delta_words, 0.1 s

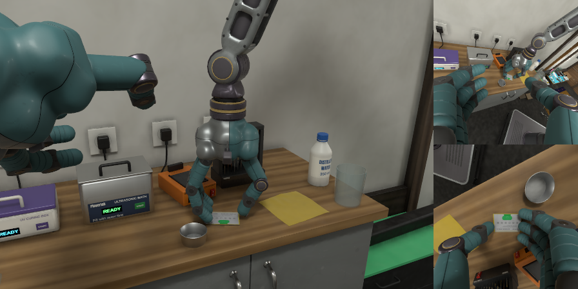R 23 455 811, -1 100 -1, -100 -1 2, 61, tips 0 -44 231, 37 44 234, 0 45 234, -37 45 234. L -163 133 490, 17 42 89, 92 -40 1, 99, tips 0 65 232, 37 -62 234, 0 -62 234, -37 -62 234. Camera 1295, 0 34 94, 100 0 0

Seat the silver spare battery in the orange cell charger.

R left 2 up 6 cw 1 tipright 1 open 19t500488500i500509500m500508500r500508500 L right 0 tipaway 0 open 1t500501500i500500500m500500500r500500500
